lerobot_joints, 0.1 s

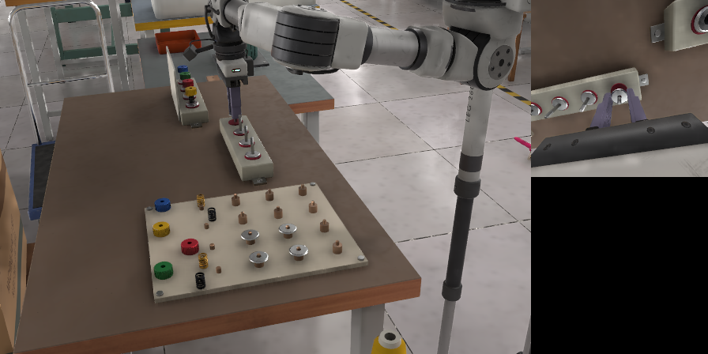R joints -17 104 90 105 77 86 94, 632 -289 53, 0 0 -100, -3 -100 0, 26. Torso joints 585. Base. Camera 862 936 527, -21 -86 -46, -97 25 -4
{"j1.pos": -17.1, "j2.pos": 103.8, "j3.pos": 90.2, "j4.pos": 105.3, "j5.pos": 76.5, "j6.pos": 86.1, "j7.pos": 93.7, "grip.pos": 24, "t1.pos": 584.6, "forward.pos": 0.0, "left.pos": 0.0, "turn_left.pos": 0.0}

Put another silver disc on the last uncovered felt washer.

{"j1.pos": -17.0, "j2.pos": 103.4, "j3.pos": 90.8, "j4.pos": 105.5, "j5.pos": 77.0, "j6.pos": 85.7, "j7.pos": 93.5, "grip.pos": 19, "t1.pos": 584.6, "forward.pos": 0.0, "left.pos": 0.0, "turn_left.pos": 0.0}
